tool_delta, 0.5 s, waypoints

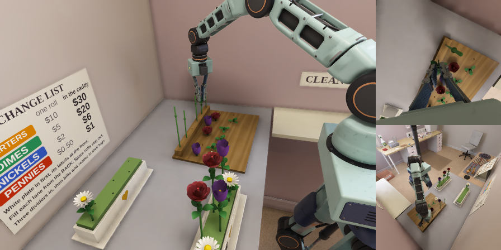R 23 478 977, -2 100 6, 95 0 31, 10. Base. Camera 615, -4 54 84, 100 8 0

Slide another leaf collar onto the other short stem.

R500500513500500500490 B500500500
